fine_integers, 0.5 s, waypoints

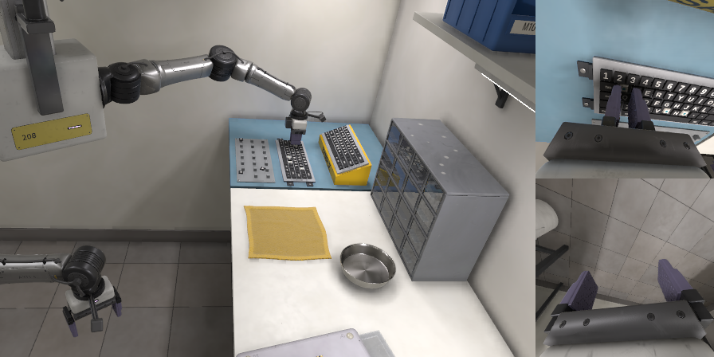R 561 -83 695, 0 0 -100, 0 -100 0, 94. L 233 833 788, 0 0 -100, 84 -54 0, 15. Camera 1301 -225 1591, -63 55 -55, 61 79 9
56141,-8315,69519,31415,-7,18,9400,23267,83345,78756,27513,15077,-37,1506

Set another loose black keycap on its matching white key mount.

56055,-8355,69507,31416,-11,3,9400,23378,83794,77553,27608,15107,52,3007
